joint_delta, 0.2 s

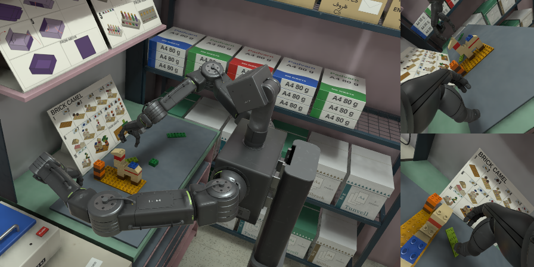R joints 112 32 -116 110 62 -65 90, 546 -87 164, 1 0 -100, 100 -4 1, 44, tips 12 10 104, 20 68 105, 5 67 105, -8 34 55, -18 33 50. L joints 81 38 -84 60 119 -74 -74, 601 199 104, 0 0 -100, -1 100 0, 44, tips 12 -11 104, 20 -67 105, 5 -67 105, -8 -34 55, -18 -32 49. Torso joints 740. Base. Camera -49 920 1024, 24 -80 -56, -92 -38 14

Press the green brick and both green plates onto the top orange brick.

R492600454608423501539501t500499500i500500500m500500500r500500500l500500500 L499500500500500501500501t500500500i500500500m500500500r500500500l500500500 T501 B500500500
